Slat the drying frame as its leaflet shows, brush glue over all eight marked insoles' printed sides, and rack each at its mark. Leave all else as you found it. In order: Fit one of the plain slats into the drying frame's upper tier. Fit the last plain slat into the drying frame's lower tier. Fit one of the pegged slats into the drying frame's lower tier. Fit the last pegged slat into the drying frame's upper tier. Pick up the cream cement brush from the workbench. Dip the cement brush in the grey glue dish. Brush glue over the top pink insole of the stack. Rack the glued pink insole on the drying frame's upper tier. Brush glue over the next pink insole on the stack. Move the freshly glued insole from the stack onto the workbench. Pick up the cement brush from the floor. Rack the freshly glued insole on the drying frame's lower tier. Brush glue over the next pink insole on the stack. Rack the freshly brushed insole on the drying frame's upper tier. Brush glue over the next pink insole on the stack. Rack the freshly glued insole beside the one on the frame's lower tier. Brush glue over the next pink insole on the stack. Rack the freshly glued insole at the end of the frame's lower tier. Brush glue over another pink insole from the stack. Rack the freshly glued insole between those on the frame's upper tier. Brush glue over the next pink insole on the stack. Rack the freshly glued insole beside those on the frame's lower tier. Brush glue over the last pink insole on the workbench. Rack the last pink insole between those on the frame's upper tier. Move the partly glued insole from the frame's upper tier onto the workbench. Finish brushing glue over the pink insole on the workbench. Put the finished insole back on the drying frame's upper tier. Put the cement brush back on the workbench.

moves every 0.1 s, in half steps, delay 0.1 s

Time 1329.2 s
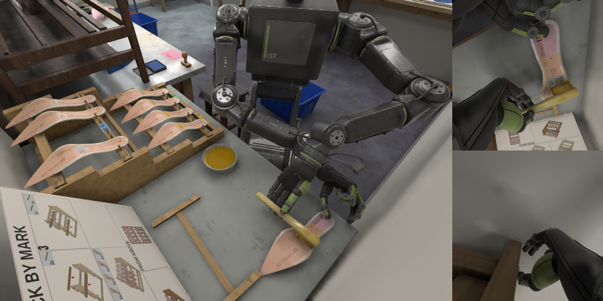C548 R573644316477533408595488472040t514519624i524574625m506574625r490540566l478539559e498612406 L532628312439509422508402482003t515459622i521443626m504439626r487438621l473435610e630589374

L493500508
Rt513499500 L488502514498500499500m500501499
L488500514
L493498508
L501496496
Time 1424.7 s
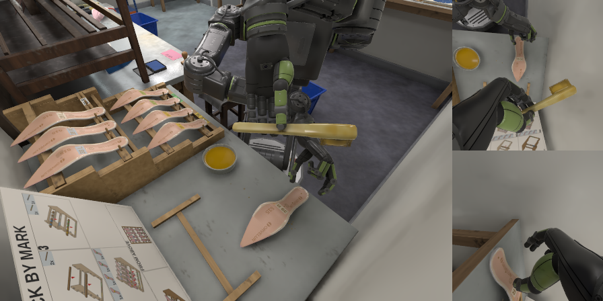C548 R551631333462573442580494440064t515507625i524586626m506586626r490540566l478539560e480583401 L519557314496534406478408468003t515459622i521442626m504440625r488439620l473436609e572541388

R479492484527516484500
R479494484526516485500
R479496484527516487500
R481496486525514487500
R486496488516510490500
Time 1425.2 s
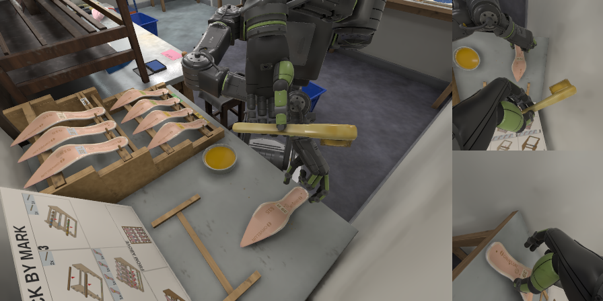C548 R546631330467589469569501428064t515507625i524586626m506586626r490540566l478539560e480580401 L519557314496534406478408468003t515459622i521442626m504440625r488439620l473436609e572541388

R491496492511506494500
hold
hold
R500498503500500500500
hold
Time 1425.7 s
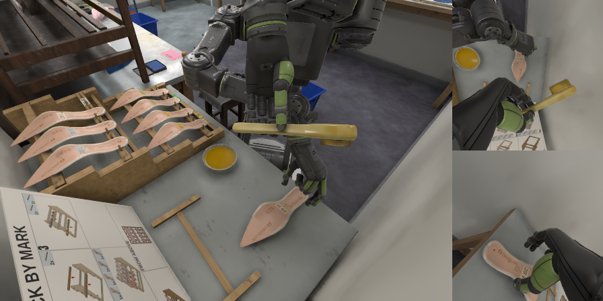C548 R544631329469591475567503426064t515507625i524586626m506586626r490540566l478539560e480580401 L519557314496534406478408468003t515459622i521442626m504440625r488439620l473436609e572541388

L502498504
L503498505
hold
hold
hold
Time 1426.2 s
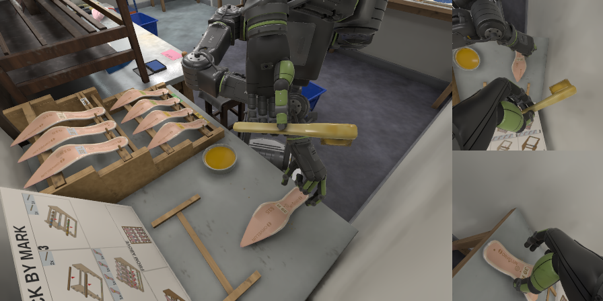C548 R544631329469592475567503426064t515507625i524586626m506586626r490540566l478539560e480580401 L519557314496534406478408468003t515459622i521442626m504440625r488439620l473436609e573540387

hold
hold
hold
hold
hold
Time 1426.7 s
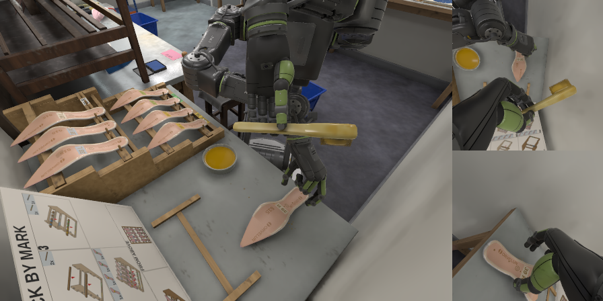C548 R544631329469592475567503426064t515507625i524586626m506586626r490540566l478539560e480580401 L519557314496534406478408468003t515459622i521442626m504440625r488439620l473436609e573540387

hold
hold
hold
hold
hold
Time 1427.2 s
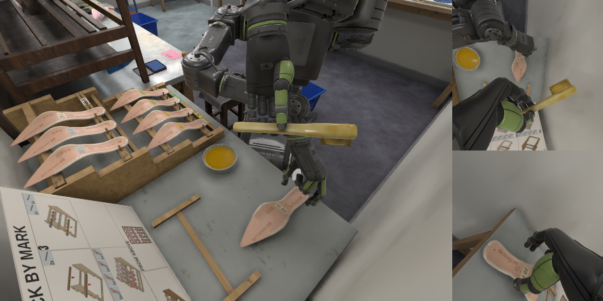C548 R544631329469592475567503426064t515507625i524586626m506586626r490540566l478539560e480580401 L519557314496534406478408468003t515459622i521442626m504440625r488439620l473436609e573540387

hold
hold
hold
hold
hold
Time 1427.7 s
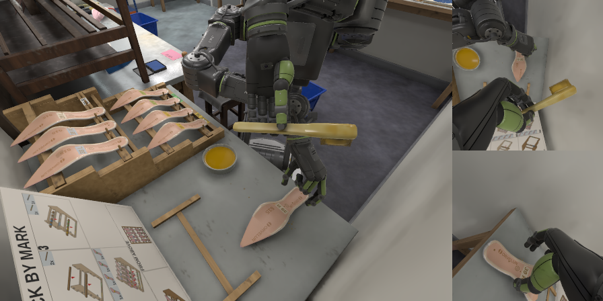C548 R544631329469591475567503426064t515507625i524586626m506586626r490540566l478539560e480580401 L519557314496534406478408468003t515459622i521442626m504440625r488439620l473436609e573540387

hold
hold
hold
hold
hold
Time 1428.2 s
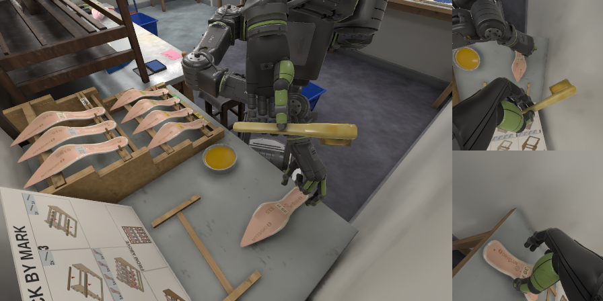C548 R544631329469591475567503426064t515507625i524586626m506586626r490540566l478539560e480580401 L519557314496534406478408468003t515459622i521442626m504440625r488439620l473436609e573540387

hold
hold
hold
hold
hold
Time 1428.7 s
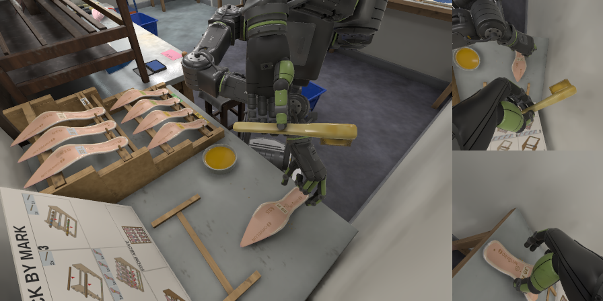C548 R544631329469591475567503426064t515507625i524586626m506586626r490540566l478539560e480580401 L519557314496534406478408468003t515459622i521442626m504440625r488439620l473436609e573540387

R494514498
R488532492500500503500
R486542488500498503500e502514501
R486538488
R488530492
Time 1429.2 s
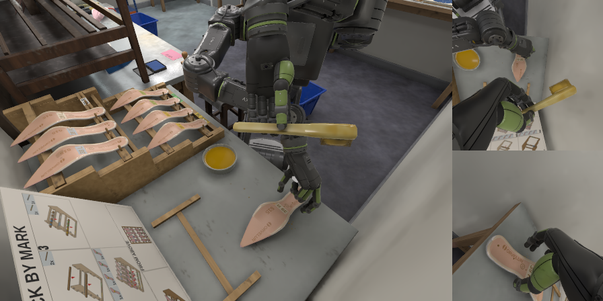C548 R541639326468591475568504427064t515507625i524586626m506586626r490540566l478539560e480583401 L519557314496534406478408468003t515459622i521442626m504440625r488439620l473436609e573541387

R493520496500500500500
R496510499
R500502500
hold
hold
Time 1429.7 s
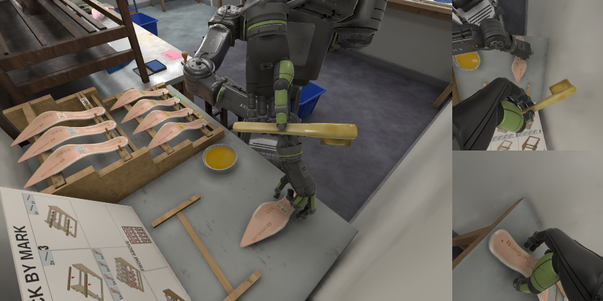C548 R540643326468591475568504427064t515507625i524586626m506586626r490540566l478539560e480585401 L519557314496534406478408468003t515459622i521442626m504440625r488439620l473436609e573540387

hold
hold
Rt501505500i497495500m498494500
Rt502514500i498488500m498490500
Rt502513500i498488500m498490500
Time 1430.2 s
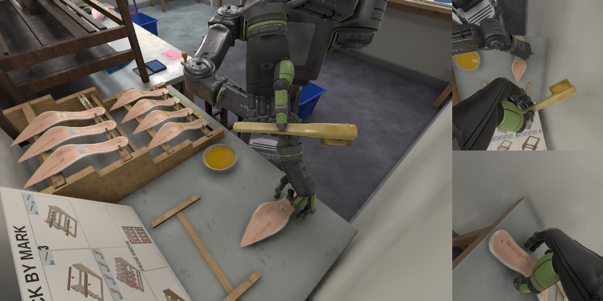C548 R540643326468591475568504427055t516512625i522582626m505581626r490540566l478539560e480585401 L519557314496534406478408468003t515459622i521442626m504440625r488439620l473436609e573541387

Ri499491500m499491500
Rt501505500i500494500m499493500
Rt501508499i500491499m500490499
Rt501509499i500493499m500488498
Rm501487496
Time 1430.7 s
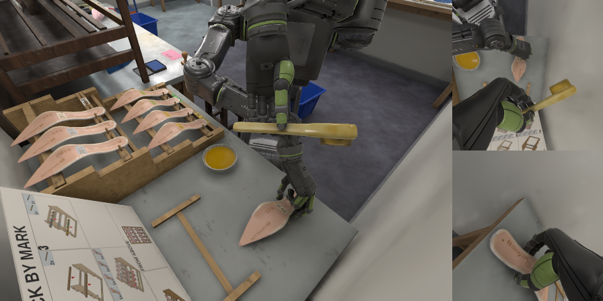C548 R540643326468591475568504427043t517515625i521573626m504573626r490540566l478539560e480585401 L519557314496534406478408468003t515459622i521442626m504440625r488439620l473436609e573541387

Ri500497499
Rm501491496
Rt499512499i500499500
hold
hold
